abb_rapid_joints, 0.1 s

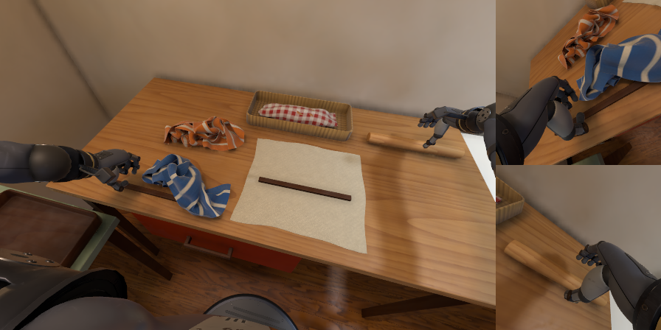R joints 59 35 -35 49 49 -51 -2, 760 -406 924, 16 1 -99, 99 1 16, 69, tips 15 5 125, 21 89 126, 4 89 125, -12 90 122, -27 91 108. L joints 9 112 -51 127 29 -20 76, 371 434 897, 0 0 -100, -100 2 0, 14, tips 17 -26 106, 17 -67 108, 6 -44 74, -10 -40 66, -21 -39 60. Torso joints 703. Base. Head 15 52. Camera 123 19 1408, 60 16 -79, 26 -97 0
T_ROB_R: MoveAbsJ [58.9,34.5,-34.7,48.9,49.1,-51.0,-2.1], vmax, fine, tool0;
T_ROB_R: g_MoveTo 69.2;
T_ROB_R: Set_thumb [15.1,4.7,124.8];
T_ROB_R: Set_index [21.1,89.0,125.7];
T_ROB_R: Set_middle [4.0,88.9,125.3];
T_ROB_R: Set_ring [-12.1,90.4,121.7];
T_ROB_R: Set_little [-27.4,91.4,108.4];
T_ROB_L: MoveAbsJ [9.4,111.6,-50.7,127.5,28.5,-19.8,76.0], vmax, fine, tool0;
T_ROB_L: g_MoveTo 14.0;
T_ROB_L: Set_thumb [17.5,-26.4,106.3];
T_ROB_L: Set_index [17.5,-67.2,107.7];
T_ROB_L: Set_middle [6.4,-43.5,73.8];
T_ROB_L: Set_ring [-10.1,-40.2,66.4];
T_ROB_L: Set_little [-21.2,-38.6,59.9];
Set_torso [703.3];
Set_base [0.0,0.0,0.0];
Set_head [14.9,52.0];

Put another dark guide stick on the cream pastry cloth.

T_ROB_R: MoveAbsJ [58.9,34.5,-34.8,49.0,49.1,-51.0,-2.0], vmax, fine, tool0;
T_ROB_R: g_MoveTo 69.7;
T_ROB_R: Set_thumb [15.3,4.4,124.8];
T_ROB_R: Set_index [21.1,89.2,125.7];
T_ROB_R: Set_middle [4.0,89.1,125.3];
T_ROB_R: Set_ring [-12.2,90.2,121.7];
T_ROB_R: Set_little [-27.4,91.5,108.6];
T_ROB_L: MoveAbsJ [9.8,110.7,-51.4,127.3,27.6,-20.3,76.1], vmax, fine, tool0;
T_ROB_L: Set_thumb [17.4,-26.2,106.3];
T_ROB_L: Set_middle [6.3,-43.7,73.7];
T_ROB_L: Set_ring [-10.3,-40.7,65.4];
T_ROB_L: Set_little [-20.9,-38.6,60.0];
